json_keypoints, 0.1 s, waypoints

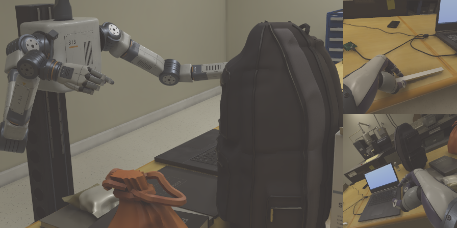R 538 -314 1045, 37 82 -44, 93 -36 11, 21, tips 15 22 124, 16 71 125, 6 44 73, -10 40 65, -21 39 58. L 630 472 782, 2 -59 -80, -100 -4 0, 2, tips 16 -32 125, 16 -55 126, 6 -43 72, -10 -40 64, -21 -39 57. Base. Camera 1552 -1428 1343, -55 79 -26, 82 57 -3
{"right": {"points": [493.9, -412.4, 1097.8, 519.0, -306.6, 1043.1, 556.7, -321.2, 1047.5], "thumb": [15.1, 21.6, 124.0], "index": [15.7, 71.0, 124.9], "middle": [6.2, 43.6, 73.0], "ring": [-10.1, 39.8, 65.0], "little": [-21.4, 39.1, 58.4]}, "left": {"points": [627.2, 543.2, 878.9, 619.0, 471.4, 782.5, 641.0, 472.2, 782.5], "thumb": [15.5, -32.3, 124.6], "index": [16.0, -55.3, 126.1], "middle": [6.2, -43.3, 71.6], "ring": [-9.8, -40.1, 63.7], "little": [-21.4, -39.2, 57.1]}, "base": [0.0, 0.0, 0.000]}

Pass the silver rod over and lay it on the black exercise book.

{"right": {"points": [534.7, -352.4, 1106.6, 546.0, -251.0, 1039.6, 589.1, -262.9, 1043.9], "thumb": [15.2, 18.3, 124.3], "index": [14.7, 75.0, 125.2], "middle": [5.9, 43.6, 74.7], "ring": [-10.1, 39.9, 66.7], "little": [-21.4, 39.1, 60.0]}, "left": {"points": [629.1, 503.1, 946.2, 622.8, 431.5, 849.6, 642.8, 432.4, 849.6], "thumb": [15.5, -40.2, 122.6], "index": [17.0, -49.3, 124.1], "middle": [6.3, -43.3, 67.0], "ring": [-9.7, -41.1, 60.3], "little": [-20.8, -40.5, 54.1]}, "base": [0.0, 0.2, 0.000]}
